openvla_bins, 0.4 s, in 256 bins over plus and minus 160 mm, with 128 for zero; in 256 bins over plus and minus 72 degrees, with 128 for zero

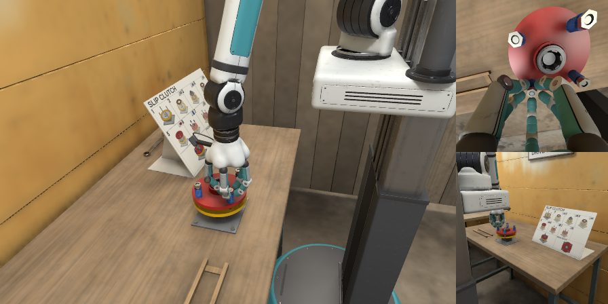R 4 94 747, 5 86 51, 99 -9 6, 25, tips 0 -20 146, 19 -6 146, 12 16 146, -12 17 147, -19 -6 147. Base. Camera 591, -4 -86 -51

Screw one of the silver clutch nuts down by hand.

128 128 128 127 116 122 40 128 128 128 128 128 128 128 128 128 128 128 128 128 128 128 128 128 128
